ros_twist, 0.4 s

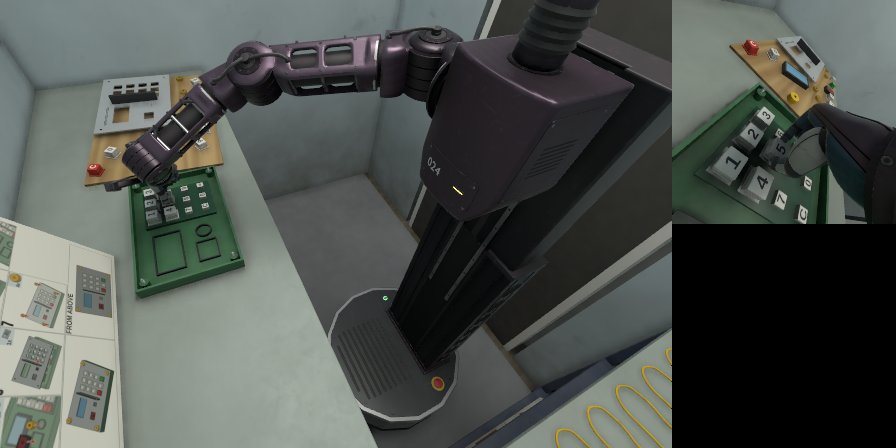R 571 -407 908, 0 0 -100, -3 -100 0, 11, tips 13 22 104, 13 55 105, 6 38 52, -8 35 47, -18 35 43. Base. Camera 474 263 1501, -33 -55 -77, -90 43 7

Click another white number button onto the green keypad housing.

twist: {linear: {x: -0.002, y: -0.005, z: -0.008}, angular: {x: -0.01, y: 0.07, z: 0.02}}
gripper: {position: 0.000}
thumb: {thumb_x: 0.000, thumb_y: 0.000, thumb_z: 0.000}
index: {index_x: 0.000, index_y: 0.000, index_z: 0.000}
middle: {middle_x: 0.000, middle_y: 0.000, middle_z: 0.000}
ring: {ring_x: 0.000, ring_y: 0.000, ring_z: 0.000}
little: {little_x: 0.000, little_y: 0.000, little_z: 0.000}
cmd_vel: {linear: {x: 0.000, y: 0.000}, angular: {z: 0.000}}
